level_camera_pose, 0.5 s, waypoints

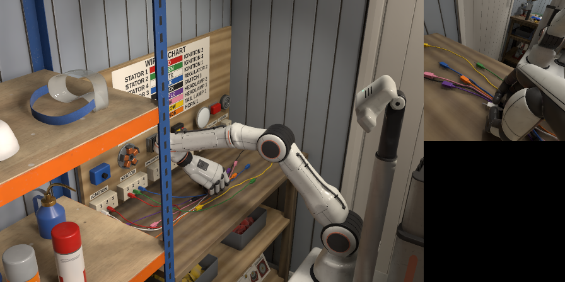R 18 1011 1621, 14 91 39, 94 0 -34, 0, tips 24 53 154, 26 81 156, 9 62 99, -14 57 89, -30 56 80. Base. Camera 1011, 0 45 89, 100 -1 0
R504753655514591539594500466000t500500500i500500500m500500500r500500500l500500500 B500500500

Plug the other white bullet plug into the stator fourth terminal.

R504751655515590540594500466000t503518491i503483490m500500492r499502492l500502494
